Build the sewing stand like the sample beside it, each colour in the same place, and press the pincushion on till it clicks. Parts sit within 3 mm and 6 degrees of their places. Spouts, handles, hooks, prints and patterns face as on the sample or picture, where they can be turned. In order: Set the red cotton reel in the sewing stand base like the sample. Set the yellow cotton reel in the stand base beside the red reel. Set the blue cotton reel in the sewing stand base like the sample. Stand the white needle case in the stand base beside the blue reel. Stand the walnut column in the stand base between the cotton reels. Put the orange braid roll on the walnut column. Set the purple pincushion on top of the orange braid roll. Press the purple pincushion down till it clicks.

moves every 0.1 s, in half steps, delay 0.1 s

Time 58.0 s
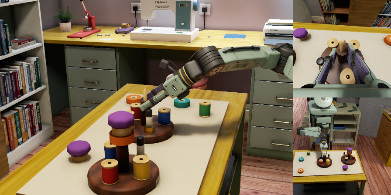C520 R498605538423560520524500597029e619580578

R500502500500500500516
hold
hold
hold
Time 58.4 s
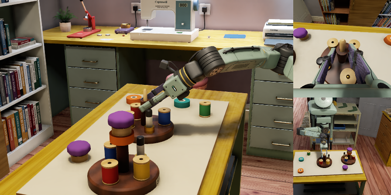C520 R498605538423560520524500597044e619581578

hold
hold
R504490498
R514474496
R526460500500500500503
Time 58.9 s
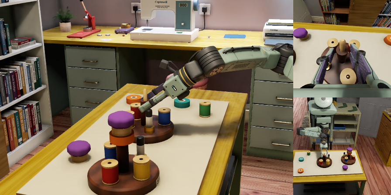C520 R499603538423560520524500597045e620579578

R538454508
R549460525498504496513
R560478546497508493500
R563498569496510491523e576500505
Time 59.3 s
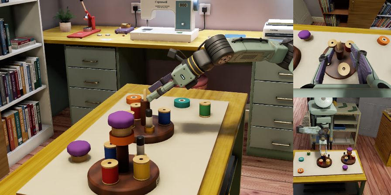C520 R508595541424561521526500596054e629576578

R559512586495512489500e575508504
R544520596495514487514e556508500
R528526605495518483500
R512528608495518483500
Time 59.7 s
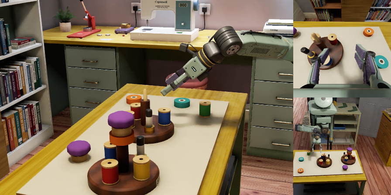C520 R519598559431568525535501594080e642578579

R496530606493518483500
R481530605491520484500e472496501
R469528602491520484500
R454526597494520485500
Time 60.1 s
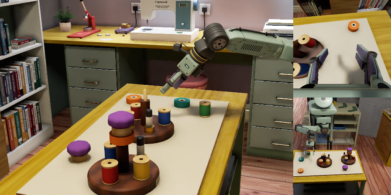C520 R517604581444577529547501588080e637578579

R438526586494518485500
R429524573495516487500
R424518557494514490500e399492481
R430514540495510493500
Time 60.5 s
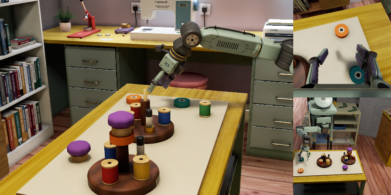C520 R504609599456584530557501582080e617577577

R438512528498508496500
R450512521501506497500
R463510515502504499500
R476510510500502500500
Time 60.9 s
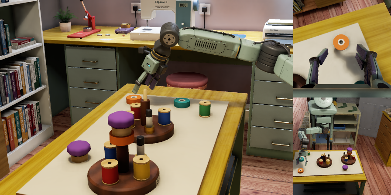C520 R493612605461587530561500579080e604578573

R487510505
R494508502
hold
hold
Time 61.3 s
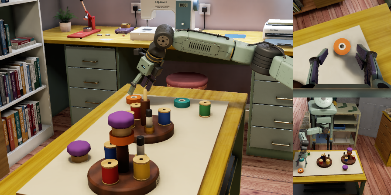C520 R490614606461587530562500579080e602579572

hold
R490518506
R484534513
R480540515
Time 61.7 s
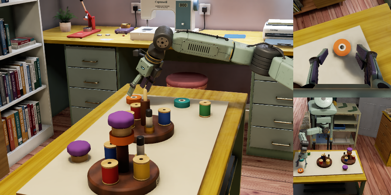C520 R489617607461587530562500579080e600581572

R484532513
R490520506503500501500
R495512504
R496504502
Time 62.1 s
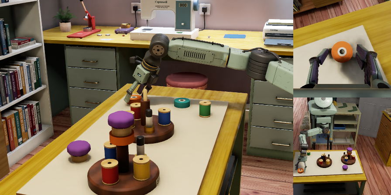C520 R486622609461586531562500579080e598584571

hold
hold
R500500500500500500475
hold
hold
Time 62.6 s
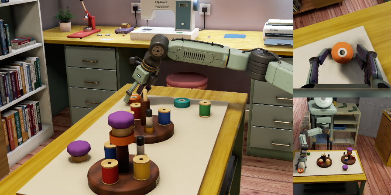C520 R486622609460586532562500578079e598584571

hold
hold
hold
R502498499
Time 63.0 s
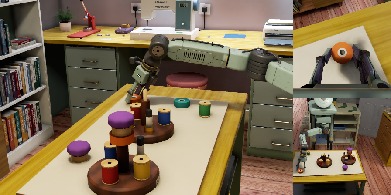C520 R486622609460586532562500578059e598584571

R502482499e497484499
R499462498e498474494
R501438493e492464492
R503430481e499464492
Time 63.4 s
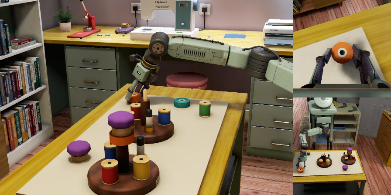C520 R486617609461586531562500578059e597580570

R508430456500494500500e510466498
R509438429500488500500e520468502
R514450410499486498500e528472504
R517456400499484498500e528476504
